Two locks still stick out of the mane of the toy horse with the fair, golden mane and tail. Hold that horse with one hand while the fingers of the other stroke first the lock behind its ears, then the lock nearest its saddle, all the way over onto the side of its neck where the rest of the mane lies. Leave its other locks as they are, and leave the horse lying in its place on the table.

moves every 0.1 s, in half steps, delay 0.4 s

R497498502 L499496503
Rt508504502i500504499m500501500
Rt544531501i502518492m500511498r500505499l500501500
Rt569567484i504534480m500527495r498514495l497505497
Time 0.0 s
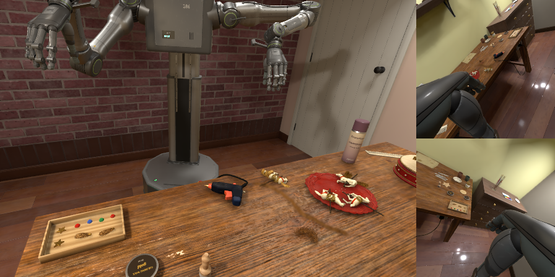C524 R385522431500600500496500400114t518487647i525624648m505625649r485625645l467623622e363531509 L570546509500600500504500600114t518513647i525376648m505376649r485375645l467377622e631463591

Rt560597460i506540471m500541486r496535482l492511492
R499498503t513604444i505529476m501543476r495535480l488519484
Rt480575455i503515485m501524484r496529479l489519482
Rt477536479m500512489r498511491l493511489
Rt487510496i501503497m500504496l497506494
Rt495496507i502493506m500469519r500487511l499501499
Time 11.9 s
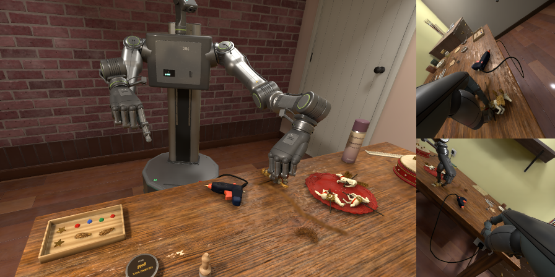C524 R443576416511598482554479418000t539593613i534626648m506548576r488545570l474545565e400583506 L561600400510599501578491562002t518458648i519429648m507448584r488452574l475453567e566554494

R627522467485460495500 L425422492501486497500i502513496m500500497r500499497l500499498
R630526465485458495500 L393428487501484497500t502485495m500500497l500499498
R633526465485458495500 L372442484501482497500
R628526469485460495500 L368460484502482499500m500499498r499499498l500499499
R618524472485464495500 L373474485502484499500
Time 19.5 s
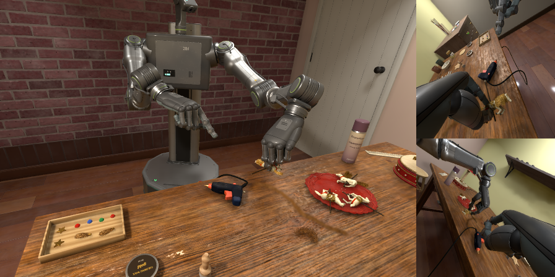C524 R488572410526593474584465459000t539593613i534627647m506548576r488545570l474545565e420568500 L557591399509600504575491566003t518458648i519429649m508446574r488449566l474450561e565552493

L501512504
L498506504
R497498502 L498500504
hold
hold
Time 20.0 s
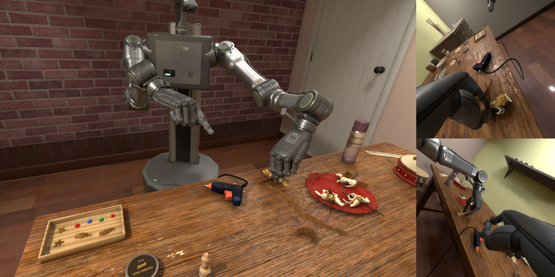C524 R487570411526593475584465459000t539593613i534627647m506548576r488545570l474545565e419568500 L562599400508600503578492563003t518458648i519429649m508446574r488449566l474450561e565552493

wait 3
Lt501493498i501507498
Lt501500500i500501500
Lt500501500i500499500
hold
Lt500501500i500499500
Li500499500
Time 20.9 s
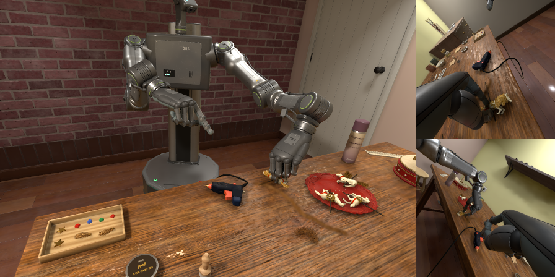C524 R486570411526593475584465459000t539593613i534627647m506548576r488545570l474545565e419568500 L562600400508600503578492563003t518459648i519429649m508446574r488449566l474450561e565552493

Lt500503500i500497500
hold
Lm500500501r500500501
Lt500502500m500500502r500500504l500500503
L498494504t500502500i499500500m500502508r500503507l501502506
L498490504i499499500m500502510r500502504l501503507
L497478502m500501505r500502506l501502504
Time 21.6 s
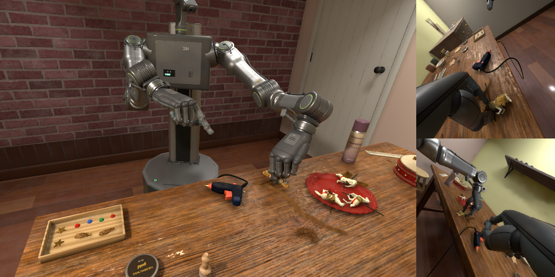C524 R486570411526593475584465459000t539593613i534627647m506548576r488545570l474545565e419568500 L562600400508600503578492563010t517463648i519425649m508446574r488449567l474450561e565552493

L497464502m500500503r500501506l500500502
L500444507m499500503l500500502
L508422512m499500503l501501503
L516410521m500500503
L524410525m500500503
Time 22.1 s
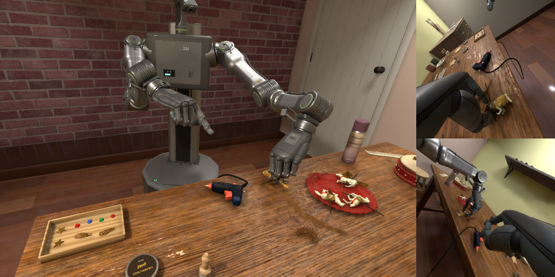C524 R486570411526593475584465459000t539593613i534627647m506548576r488545570l474545565e419568500 L562598400508600503578492563011t517465648i518423649m508448583r488451574l474453568e566551493

L525426527
L523448523
L515466516
L507482510
hold
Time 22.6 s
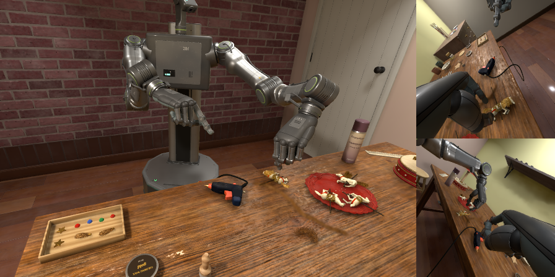C524 R486570411526593475584465459000t539593613i534627647m506548576r488545570l474545565e419568500 L564584402508600503578492563011t517465648i518423649m508449587r488452579l475454571e571547494

hold
hold
hold
hold
hold
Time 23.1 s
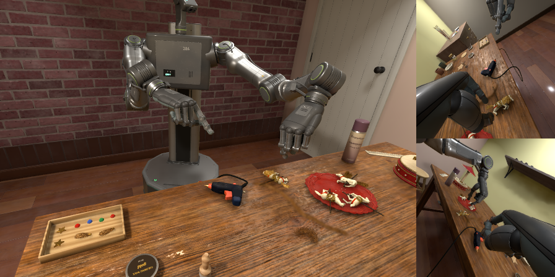C524 R486570411526593475584465459000t539593613i534627647m506548576r488545570l474545565e419568500 L567579404508600503578492563011t517465648i518423649m507449588r488452579l475454571e573546495

hold
hold
hold
hold
hold
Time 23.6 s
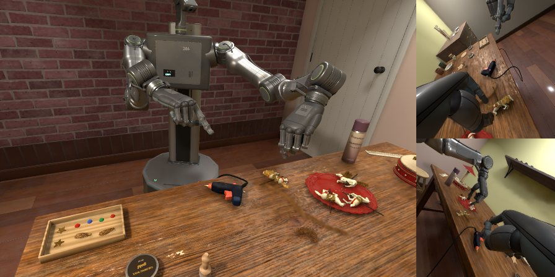C524 R486570411526593475584465459000t539593613i534627647m506548576r488545570l474545565e419568500 L567579404508600503578492563011t517465648i518423649m507449588r488452579l475454571e573546495

hold
hold
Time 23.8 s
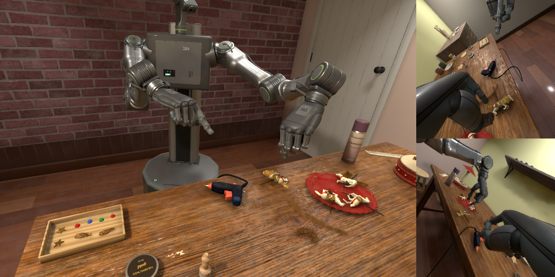C524 R486570411526593475584465459000t539593613i534627647m506548576r488545570l474545565e419568500 L567579404508600503578492563011t517465648i518423649m507449588r488452579l475454571e573546495

hold
hold
hold
hold
Li501501500
hold
hold
Li499500500
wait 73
Li501500500
hold
hold
Li499500500
hold
hold
hold
hold
hold
hold
hold
hold
hold
hold
hold
hold
hold
hold
hold
hold
hold
hold
hold
hold
hold
hold
hold
hold
hold
hold
hold
hold
hold
hold
hold
hold
hold
hold
hold
hold
hold
hold
hold
hold
hold
hold
hold
hold
hold
hold
hold
hold
hold
hold
hold
hold
hold
hold
hold
done
